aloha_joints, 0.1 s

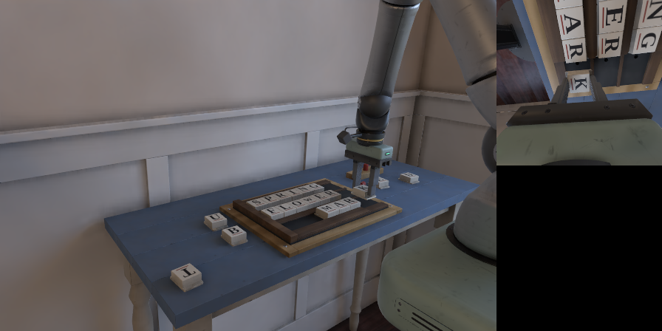R joints 0 29 -21 128 23 26 -129, 409 -126 859, 0 0 -100, 100 -2 0, 39. Torso joints 521. Base. Camera -154 639 1212, 78 -55 -31, -57 -82 1
[0.001, 0.498, -0.375, 2.243, 0.405, 0.462, -2.253, 0.35, 0.521, 0.000, 0.000, 0.000]

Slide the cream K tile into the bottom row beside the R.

[0.034, 0.531, -0.337, 2.245, 0.422, 0.428, -2.292, 0.27, 0.521, 0.000, 0.000, 0.000]
